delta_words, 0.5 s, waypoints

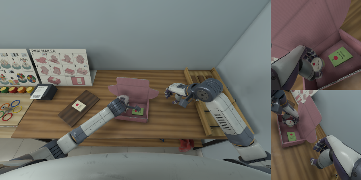R 198 524 312, 0 100 0, -56 0 83, 29, tips 16 25 124, 21 69 125, 4 69 125, -13 69 122, -28 71 109. L -63 672 340, 0 100 0, -12 0 -99, 51, tips 15 -14 125, 21 -80 125, 4 -80 126, -12 -74 122, -28 -76 109. Base. Head 0 54. Camera 1527, 0 81 58, 100 0 0

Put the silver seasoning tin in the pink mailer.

R right 0 open 1t500500500i500501500r500499500l500500500 L right 1 down 58 away 4 tipaway 0 close 15t501483498i499510499m501507499r500499500l500500500 B500500500 E499500
